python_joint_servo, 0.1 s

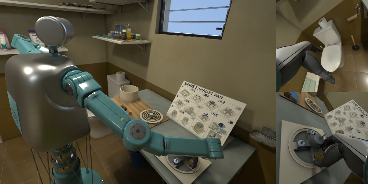R joints 12 65 13 45 97 -77 -82, 359 -663 42, 0 1 -100, 86 51 1, 48, tips 15 17 125, 24 82 125, 6 77 125. L joints 28 112 -45 136 45 -48 86, 366 446 157, 0 0 -100, -91 -42 0, 96, tips 15 12 123, 21 -106 124, 4 -106 125. Torso joints 317. Base. Camera -194 -767 627, 69 59 -42, 66 -75 4
right.servo_j([0.205, 1.136, 0.223, 0.783, 1.696, -1.352, -1.437])
right.gripper.move(0.048)
right.move_thumb(0.015, 0.017, 0.125)
right.move_index(0.024, 0.082, 0.125)
right.move_middle(0.006, 0.077, 0.125)
left.servo_j([0.488, 1.948, -0.782, 2.374, 0.789, -0.846, 1.496])
left.gripper.move(0.096)
left.move_thumb(0.015, 0.012, 0.123)
left.move_index(0.021, -0.106, 0.124)
left.move_middle(0.004, -0.106, 0.125)
torso.move(0.317)
base.move(0.000, 0.000, 0.000)

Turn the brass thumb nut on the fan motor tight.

right.servo_j([0.197, 1.143, 0.231, 0.790, 1.699, -1.357, -1.433])
right.gripper.move(0.047)
right.move_thumb(0.014, 0.016, 0.124)
right.move_index(0.024, 0.079, 0.125)
right.move_middle(0.006, 0.078, 0.125)
left.servo_j([0.489, 1.949, -0.784, 2.375, 0.789, -0.845, 1.497])
